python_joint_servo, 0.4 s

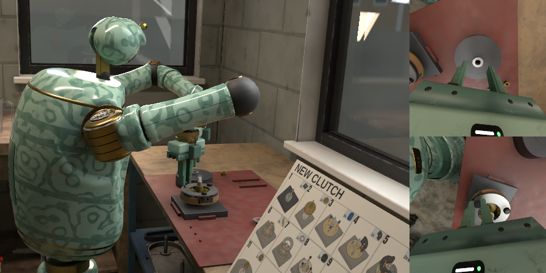R joints 122 17 -105 127 -103 85 -39, 336 -32 90, 0 0 -100, 87 50 0, 14. L joints 117 41 -105 122 127 -96 78, 421 152 89, 0 0 -100, 50 87 0, 44. Torso joints 255. Base. Camera -57 -1375 571, 31 92 -24, 95 -30 5
right.servo_j([2.133, 0.294, -1.835, 2.209, -1.797, 1.475, -0.686])
right.gripper.move(0.014)
left.servo_j([2.041, 0.716, -1.830, 2.132, 2.209, -1.673, 1.365])
left.gripper.move(0.044)
torso.move(0.255)
base.move(0.000, 0.000, 0.000)

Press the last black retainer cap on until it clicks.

right.servo_j([2.117, 0.291, -1.851, 2.211, -1.819, 1.462, -0.673])
right.gripper.move(0.007)
left.servo_j([2.040, 0.716, -1.830, 2.130, 2.209, -1.674, 1.363])
